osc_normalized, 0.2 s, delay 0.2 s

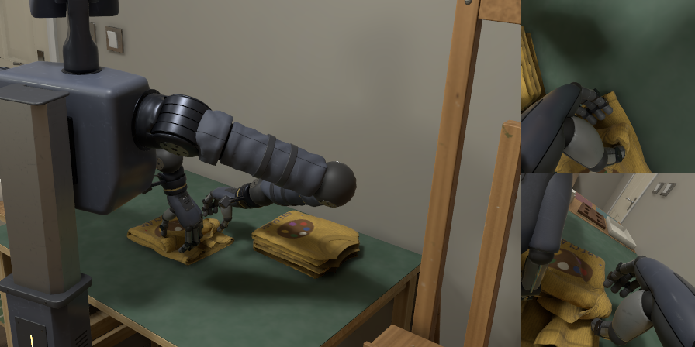R 414 -115 52, 11 37 -92, 41 83 38, 49, tips 15 15 124, 21 79 125, 4 78 125, -12 78 122, -28 79 110. L 267 -77 51, 12 42 -90, 7 90 43, 49, tips 15 -14 124, 21 -79 125, 4 -78 125, -12 -77 122, -29 -79 109. Base. Camera -1030 -872 858, 85 37 -38, 41 -91 3

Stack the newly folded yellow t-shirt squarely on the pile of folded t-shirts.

[-0.004, -0.005, 0.003, -0.013, -0.002, -0.001, 0.00, 0.000, 0.000, 0.000, 0.000, 0.000, 0.000, 0.000, 0.000, 0.000, 0.000, 0.000, 0.000, 0.000, 0.000, 0.000, -0.003, -0.014, 0.005, -0.035, 0.000, 0.000, 0.01, 0.000, 0.000, 0.000, 0.000, 0.000, 0.000, 0.000, 0.000, 0.000, 0.000, 0.000, 0.000, 0.000, 0.000, 0.000, 0.000, 0.000, 0.000]
